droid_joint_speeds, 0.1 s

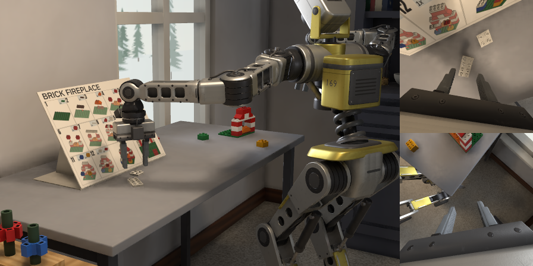R joints 115 60 -107 117 -71 77 -26, 391 -196 182, 3 23 -97, 99 -16 0, 50. L joints 103 126 -101 79 -97 89 -54, 82 693 63, 0 -1 -100, -13 -99 1, 50. Torso joints 309. Base. Camera -1263 1273 479, 84 -50 -22, -51 -86 0

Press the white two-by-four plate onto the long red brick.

[0.00, 0.00, 0.00, 0.00, 0.00, 0.00, 0.00, 0.54, 0.01, 0.00, -0.11, -0.04, 0.02, -0.11, -0.03, 0.55, 0.000, 0.000, 0.000, 0.00]
